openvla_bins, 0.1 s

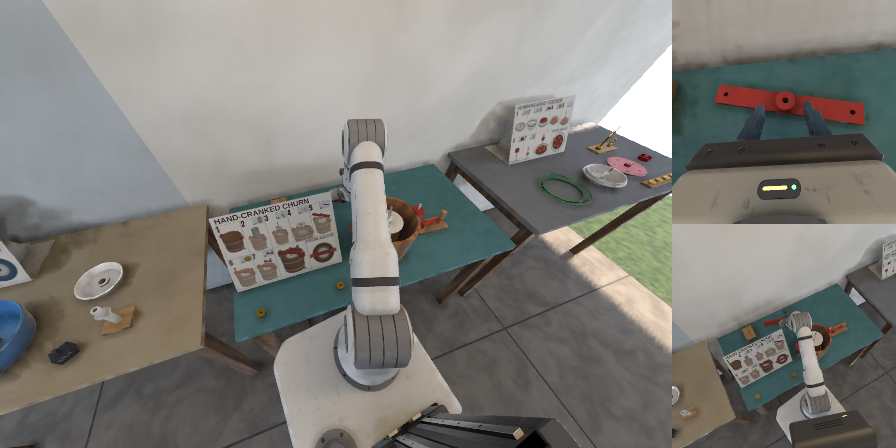R 8 -146 1100, -22 -6 97, 95 -24 20, 55. Base. Camera 1564, 0 -64 -77

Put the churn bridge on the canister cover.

127 126 134 128 128 128 128 128 128 128
